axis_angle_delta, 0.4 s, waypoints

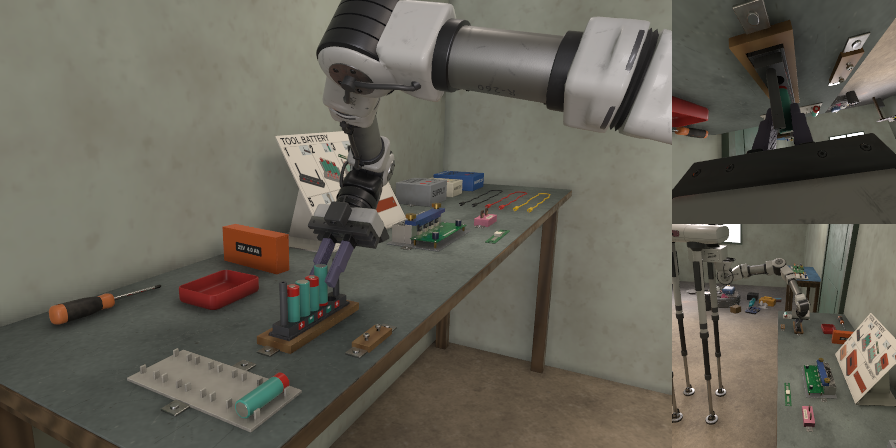R 740 -116 70, 0 71 -71, -100 0 0, 20. Base. Camera 320 520 323, 52 -83 -22, -85 -53 -1

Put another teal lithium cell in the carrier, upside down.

position: 0.0 0.1 -0.6; rotation: 0.45 0.78 0.43 0.1; gripper: 1.0
base: 0.0 0.0 0.0
